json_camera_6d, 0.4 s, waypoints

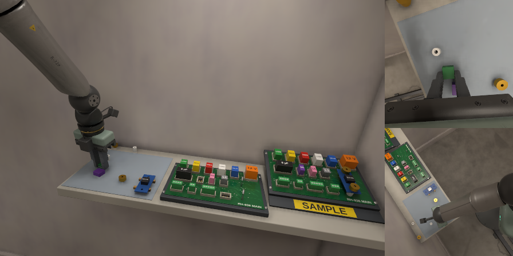R -289 114 705, -1 87 49, 93 19 -32, 21. Base. Camera 401, 6 -93 -37
{"arm": {"position": [-0.289, 0.114, 0.705], "rotation": [0.375, -0.456, 0.808, 0.927, 0.191, -0.322], "gripper": 0.021}, "base": [0.000, 0.000, 0.000]}

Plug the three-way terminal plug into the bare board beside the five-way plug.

{"arm": {"position": [-0.289, 0.103, 0.701], "rotation": [0.375, -0.456, 0.807, 0.927, 0.191, -0.323], "gripper": 0.000}, "base": [0.000, 0.000, 0.000]}
